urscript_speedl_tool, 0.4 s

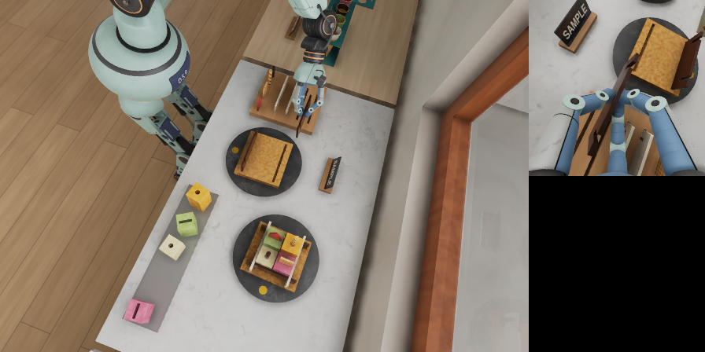R 178 810 582, -7 78 -62, -94 16 31, 3, tips 0 -12 147, 6 5 145, -6 6 145. Base. Camera 1734, 6 91 41, 100 -7 0

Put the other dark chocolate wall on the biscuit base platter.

speedl(in_tool([0.206, 0.067, 0.170, 0.47, -0.01, 0.29]), a=5)
rq_move(255)
set_thumb([0.000, 0.000, 0.000])
set_index([0.000, 0.000, 0.000])
set_middle([0.000, 0.000, 0.000])
set_base([0.000, 0.000, 0.000])
